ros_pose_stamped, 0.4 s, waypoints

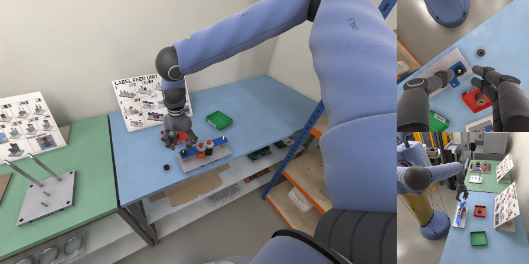R 597 -100 145, 0 0 -100, 50 86 0, 39, tips 0 -31 176, 15 30 177, -15 30 178. Base. Camera 133 -31 674, 68 -23 -70, -32 -95 0
pose: {position: {x: 0.5974, y: -0.0996, z: 0.1451}, orientation: {x: -0.261, y: -0.965, z: -0.002, w: 0.002}}
gripper: {position: 0.0385}
thumb: {thumb_x: 0.0000, thumb_y: -0.0313, thumb_z: 0.1761}
index: {index_x: 0.0152, index_y: 0.0296, index_z: 0.1774}
middle: {middle_x: -0.0152, middle_y: 0.0298, middle_z: 0.1780}
base: {forward: 0.0000, left: 0.0000, turn_left: 0.000}

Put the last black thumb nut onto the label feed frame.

pose: {position: {x: 0.5986, y: -0.0730, z: 0.1472}, orientation: {x: 0.049, y: -0.999, z: -0.002, w: 0.003}}
gripper: {position: 0.0396}
thumb: {thumb_x: 0.0000, thumb_y: -0.0311, thumb_z: 0.1760}
index: {index_x: 0.0152, index_y: 0.0308, index_z: 0.1777}
middle: {middle_x: -0.0152, middle_y: 0.0303, middle_z: 0.1781}
